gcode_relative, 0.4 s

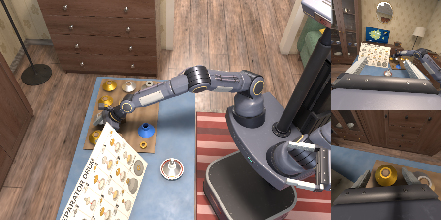R 780 -318 58, 73 -12 -68, -16 -99 0, 91. L 300 288 412, 77 -64 -7, -63 -77 8, 110. Base. Camera 816 534 1213, -25 -57 -78, -91 41 0

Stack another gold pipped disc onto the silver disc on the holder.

T1 G91 G1 X4.9 Y-0.7 Z-21.2
